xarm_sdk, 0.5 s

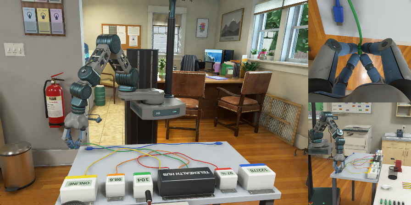R 296 -495 54, -3 -18 -98, 59 -80 12, 12, tips 0 -17 157, 18 0 157, 0 13 154, -13 0 155. Base. Camera 1267 -503 509, -89 37 -26, 38 92 3
arm.set_servo_cartesian([295.8, -495.0, 53.9, 172.8, 7.5, 35.8])
arm.set_gripper_position(63)
arm.move_thumb(0.0, -17.4, 156.6)
arm.move_index(18.4, 0.0, 156.6)
arm.move_middle(0.0, 13.4, 154.3)
arm.move_ring(-12.8, 0.0, 154.5)
base.move(0.0, 0.0, 0.0)

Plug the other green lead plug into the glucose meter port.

arm.set_servo_cartesian([313.2, -475.5, 81.5, 172.0, 9.7, 56.3])
arm.set_gripper_position(0)
arm.move_thumb(0.0, -11.4, 153.6)
arm.move_index(8.4, 0.0, 151.6)
arm.move_middle(0.0, 9.3, 152.1)
arm.move_ring(-8.7, 0.0, 152.4)
base.move(0.1, 0.0, 0.0)
